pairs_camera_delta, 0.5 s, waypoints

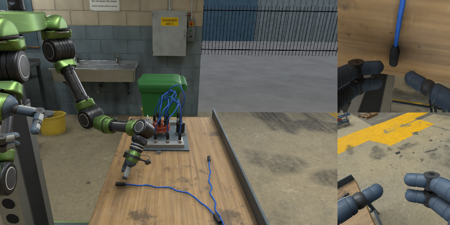R -285 52 513, 79 55 -27, -52 38 -77, 26, tips 0 -22 129, 12 21 130, -12 21 131. L -204 288 1156, -41 81 42, -2 45 -89, 26, tips 0 22 129, 12 -21 130, -12 -21 131. Base. Camera 750, 1 -93 -36

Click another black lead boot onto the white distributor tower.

R: position x=+0 y=+0 z=+0 grip=+1 thumb thumb_x=+0 thumb_y=+0 thumb_z=+0 index index_x=+0 index_y=+0 index_z=-1 middle middle_x=+0 middle_y=+0 middle_z=+0 | L: position x=-3 y=+15 z=+6 rotation rx=-0.2 ry=+0.2 rz=-0.5 grip=+4 thumb thumb_x=+0 thumb_y=+2 thumb_z=+0 index index_x=+0 index_y=-2 index_z=+0 middle middle_x=+0 middle_y=-2 middle_z=+0 | base forward=+0 left=+0 turn_left=+0.0
